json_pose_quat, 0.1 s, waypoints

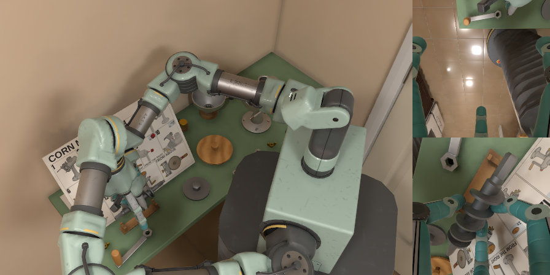R 496 12 95, 0 0 -100, 88 -48 0, 34, tips 0 -32 146, 19 12 143, -18 11 145. L 429 145 356, 0 0 -100, 0 -100 0, 142, tips 0 82 147, 71 -41 147, -71 -41 147. Base. Camera 91 556 1227, 19 -59 -79, -95 -31 0
{"right": {"position": [0.496, 0.012, 0.095], "rotation": [0.001, -0.859, -0.512, 0.002], "gripper": 0.034, "thumb": [0.000, -0.032, 0.146], "index": [0.019, 0.012, 0.143], "middle": [-0.018, 0.011, 0.145]}, "left": {"position": [0.429, 0.145, 0.356], "rotation": [0.001, 1.000, 0.000, -0.001], "gripper": 0.142, "thumb": [0.000, 0.082, 0.147], "index": [0.071, -0.041, 0.147], "middle": [-0.071, -0.041, 0.147]}, "base": [0.000, 0.000, 0.000]}

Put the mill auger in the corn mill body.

{"right": {"position": [0.488, -0.009, 0.121], "rotation": [0.001, -0.864, -0.503, 0.004], "gripper": 0.019, "thumb": [-0.001, -0.006, 0.134], "index": [0.009, 0.004, 0.138], "middle": [0.006, -0.012, 0.126]}, "left": {"position": [0.429, 0.144, 0.356], "rotation": [0.000, 1.000, 0.000, -0.001]}}
